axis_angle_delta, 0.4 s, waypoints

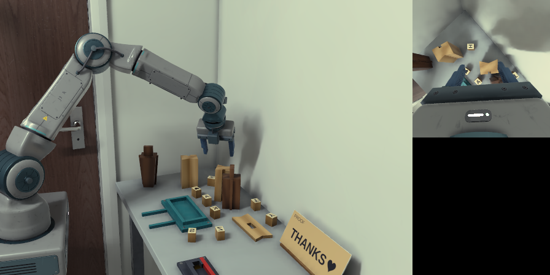R 653 150 167, 22 39 -89, 88 -48 1, 76. Camera 257 -1215 703, 24 91 -33, 97 -25 1

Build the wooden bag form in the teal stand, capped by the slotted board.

position: 0.2 -0.7 0.0; rotation: 0.03 0.17 -0.98 0.7
